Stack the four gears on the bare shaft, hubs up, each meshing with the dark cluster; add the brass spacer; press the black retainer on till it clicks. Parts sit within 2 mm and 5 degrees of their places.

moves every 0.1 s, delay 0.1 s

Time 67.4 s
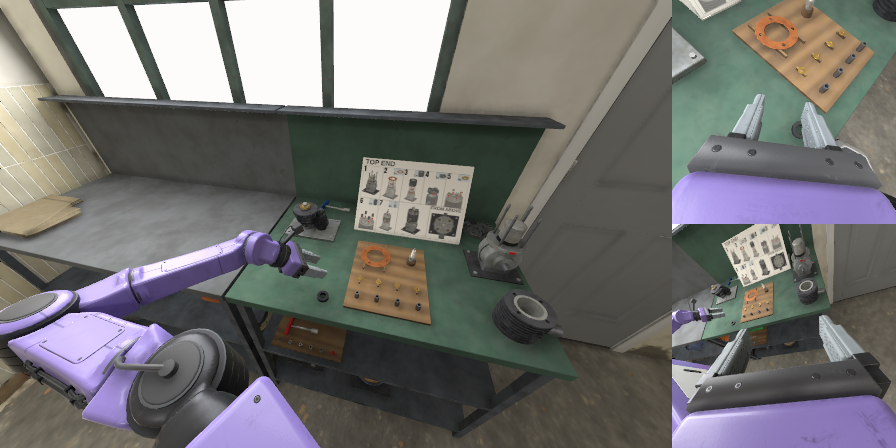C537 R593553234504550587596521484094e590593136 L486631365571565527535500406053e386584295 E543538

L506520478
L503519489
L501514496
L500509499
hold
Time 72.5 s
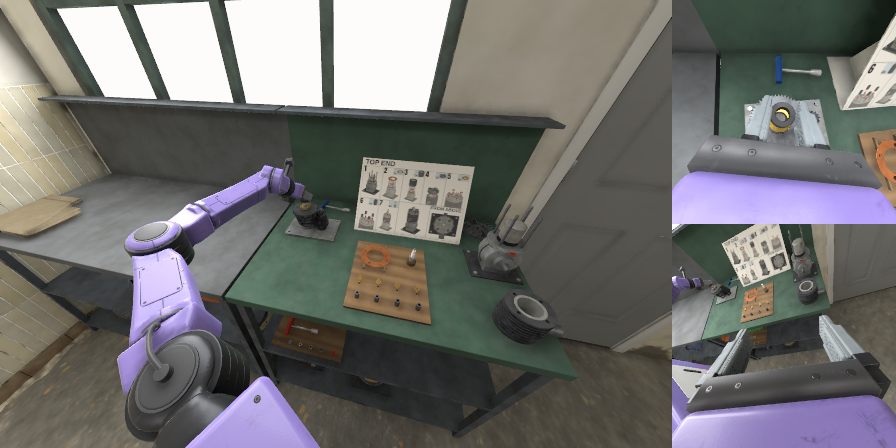C537 R593553234504550587596521484094e590593136 L467613445535565567589500454034e411577332 E543538

hold
L500505500
L499510500
L499514500
L499515500
L500514500
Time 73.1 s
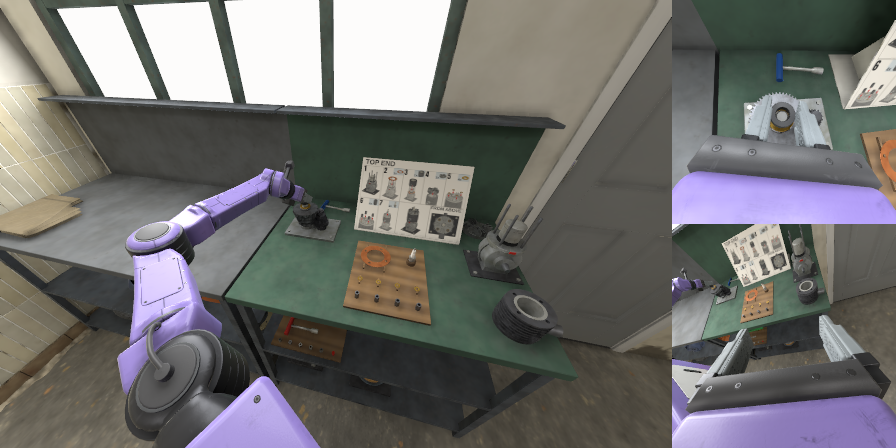C537 R593553234504550587596521484094e590593136 L467616445535565567589500454034e411578332 E543538

L500515500
L500514501
L499513500
L499514500
L499513500
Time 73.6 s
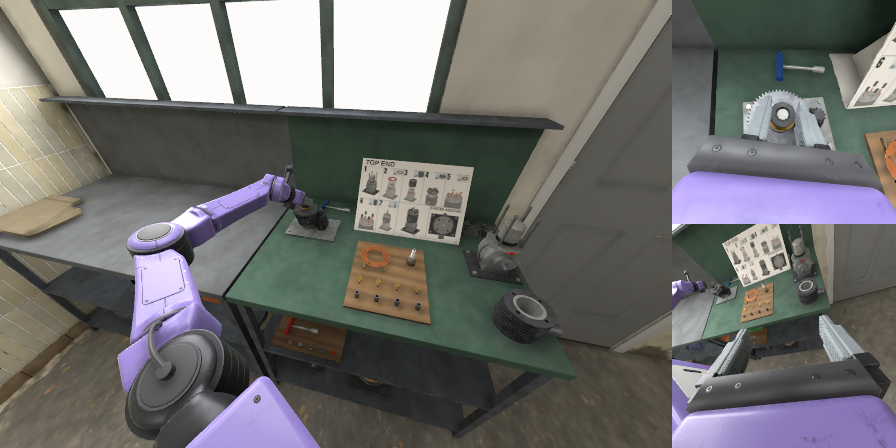C537 R593554234504549587596521484094e590593137 L467619446535564569589501454034e410578333 E543538

L499509500
L499504500
L500500500
L500497500
L500496500
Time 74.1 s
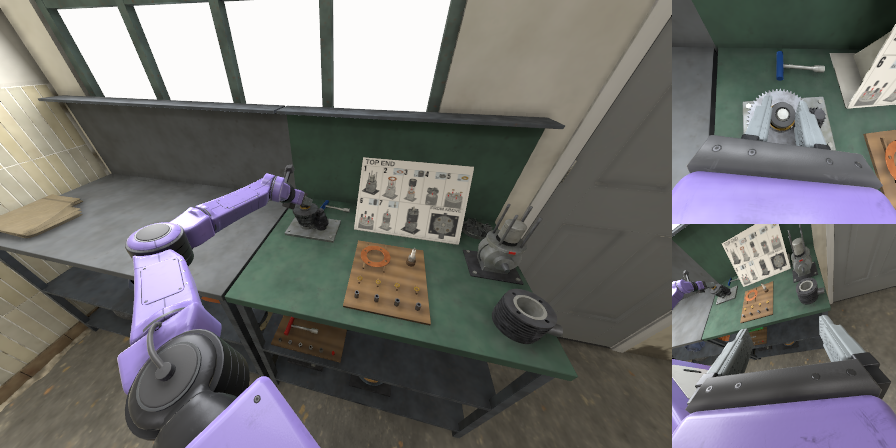C537 R593554234504550587596521484094e590593136 L467619445535565568589500454034e410578332 E543538

hold
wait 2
L500497500
L500499500501500499516
hold
hold
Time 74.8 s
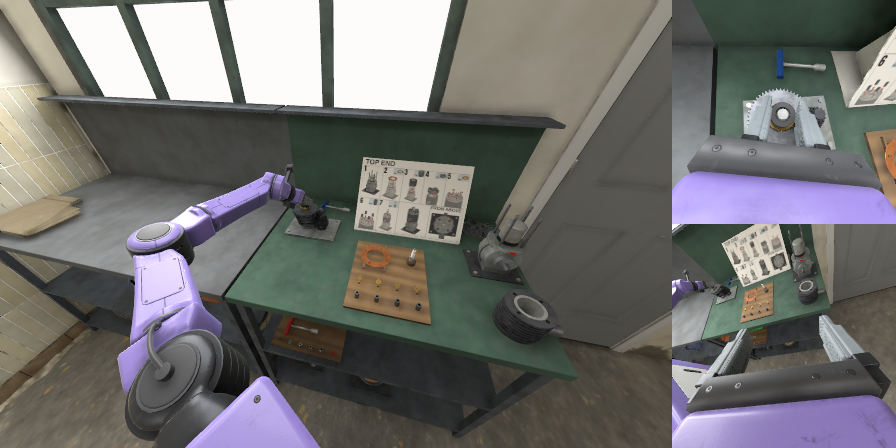C537 R593553234504550587596521484094e590593135 L467619444534566567589500454034e411578332 E543538

hold
L499500500
L498493497
L496483493500500500507
L492471483
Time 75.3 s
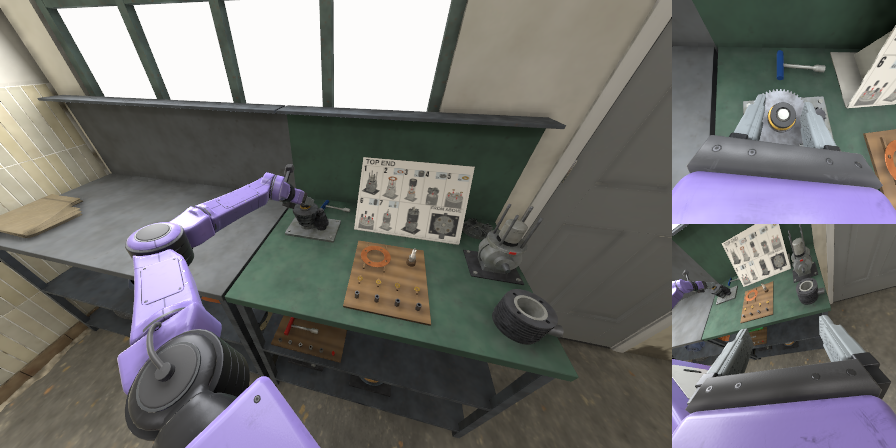C537 R593553234504550587596521484094e590593135 L466618444535565568589500454050e410578332 E543538

L486463473500500500513
L481459463
L477458457500500500510e468505468
L477461455
L478465457499500500505
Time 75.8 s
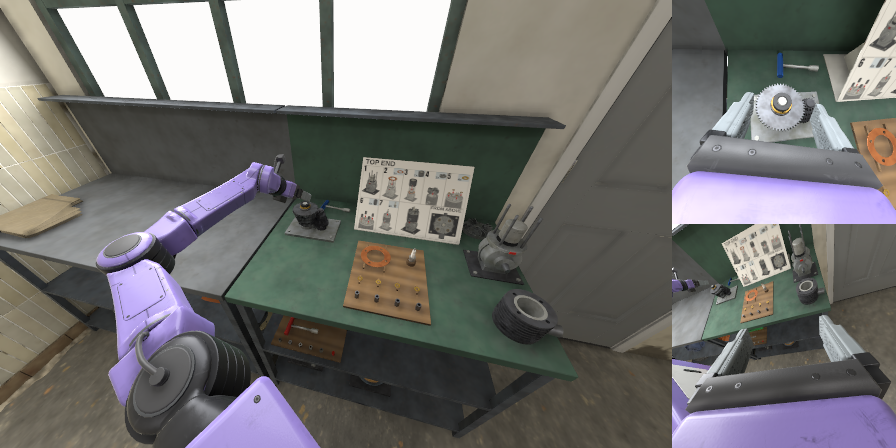C537 R593553234504550587596521484094e590593136 L461605434535565568589500454080e402579324 E543538

L482471464
L486479473
L492487484
hold
hold
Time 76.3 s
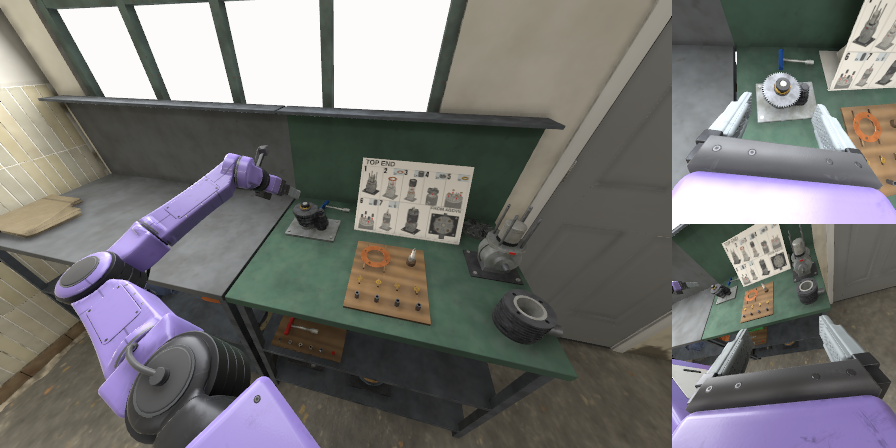C537 R593554234504550587596521484094e590593136 L454595421535565568589500455085e394581314 E543538

hold
hold
hold
hold
hold
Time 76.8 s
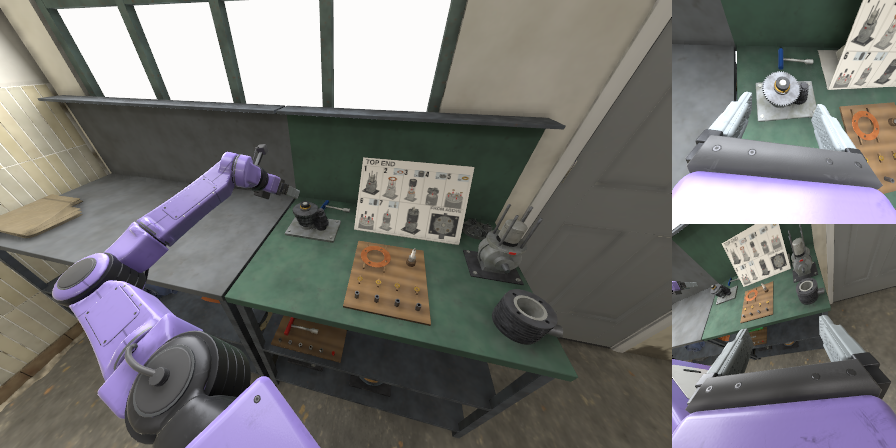C537 R593554234504550587596521484094e590593136 L454594420535565567589500454085e394581314 E543538

hold
hold
hold
hold
hold
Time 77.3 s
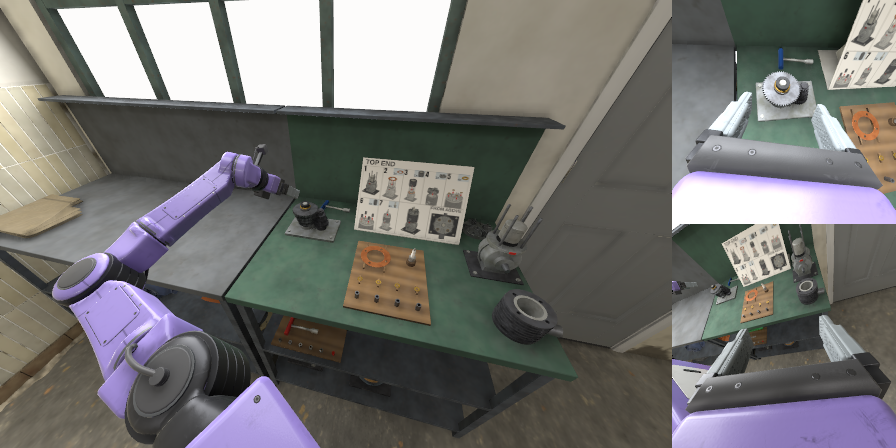C537 R593554234504550587596521484094e590593135 L454594420535565567589500454085e394581314 E543538

done
